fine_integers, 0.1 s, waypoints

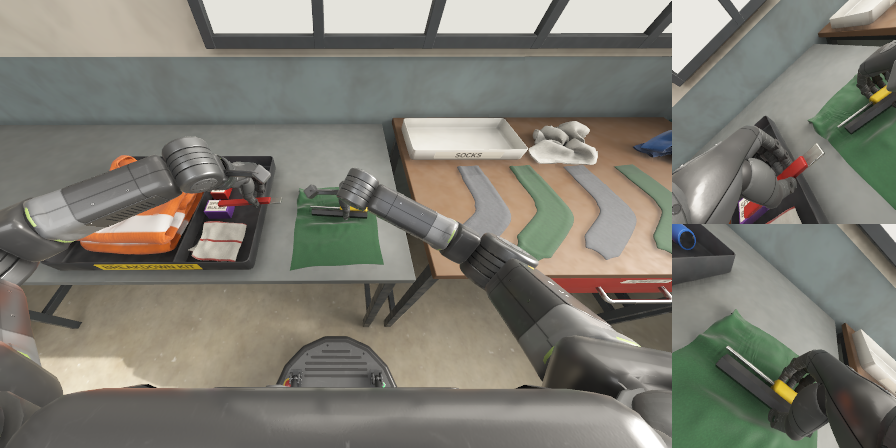R 523 -28 22, 0 0 -100, 100 0 0, 36, tips 16 21 124, 21 72 125, 4 71 125, -13 70 121, -27 68 109. L 483 207 118, 0 -1 -100, -99 10 -1, 12, tips 15 -31 124, 21 -58 125, 3 -58 125, -13 -55 121, -28 -54 109. Base. Head 0 52. Camera 92 2 559, 57 0 -82, 0 -100 0
52281,-2771,2227,-22156,-22221,7,3643,1554,2051,12396,2124,7244,12550,380,7143,12511,-1285,6993,12118,-2738,6756,10917,48342,20726,11808,21006,-23338,132,1206,1497,-3121,12428,2121,-5846,12546,312,-5809,12533,-1254,-5470,12142,-2750,-5409,10926,0,0,0,17,9079

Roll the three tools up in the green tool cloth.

52272,-2752,3062,-22111,-22233,-3,2146,1610,4180,11840,2027,6047,12254,382,6343,12311,-1246,6759,12057,-2730,6740,10915,48352,20729,11810,21012,-23344,118,25,1734,-5927,11324,2060,-4422,11969,469,-4626,11935,-1264,-5501,12163,-2749,-5420,10929,-49,-47,-6,-28,9081
